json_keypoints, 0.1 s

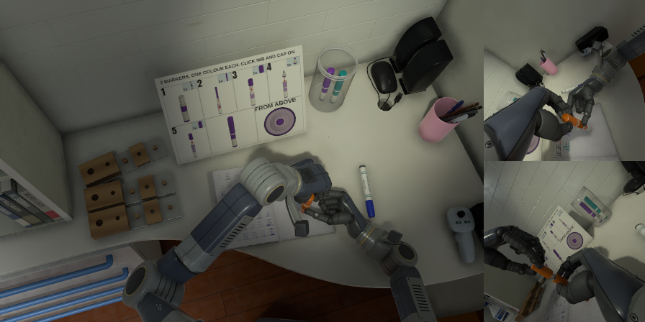R 465 23 84, -1 100 1, 100 1 0, 13, tips 15 32 124, 24 60 125, 6 61 125, -10 42 56, -22 42 51. L 464 35 151, 1 -3 -100, -50 86 -3, 11, tips 15 -34 125, 24 -59 126, 6 -59 125, -10 -43 56, -22 -41 51. Base. Camera 127 176 1132, 39 1 -92, 6 -100 1
{"right": {"points": [466.0, -96.7, 83.4, 449.0, 23.2, 84.0, 481.7, 23.3, 84.0], "thumb": [15.4, 32.5, 124.0], "index": [24.2, 59.8, 125.5], "middle": [6.3, 60.7, 124.8], "ring": [-10.4, 42.3, 56.1], "little": [-21.9, 41.6, 50.8]}, "left": {"points": [462.3, 38.5, 271.4, 455.9, 47.7, 151.0, 471.2, 21.3, 152.0], "thumb": [14.9, -33.5, 124.6], "index": [24.3, -59.3, 126.1], "middle": [5.9, -58.9, 125.4], "ring": [-10.1, -43.3, 56.2], "little": [-22.1, -41.5, 51.1]}, "base": [0.0, 0.0, 0.000]}

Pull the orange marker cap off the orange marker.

{"right": {"points": [466.1, -96.9, 83.4, 455.2, 23.1, 84.0, 475.6, 23.2, 84.0], "thumb": [16.2, 44.6, 120.7], "index": [23.0, 54.2, 123.7], "middle": [6.2, 55.8, 122.7], "ring": [-10.6, 42.5, 55.9], "little": [-21.5, 41.5, 50.8]}, "left": {"points": [462.4, 38.4, 267.8, 458.6, 43.0, 147.5, 468.6, 25.7, 148.2], "thumb": [17.3, -45.6, 121.3], "index": [21.8, -49.1, 122.0], "middle": [6.1, -56.4, 124.2], "ring": [-10.7, -42.9, 56.3], "little": [-21.8, -41.4, 51.1]}, "base": [0.2, 0.0, 0.000]}
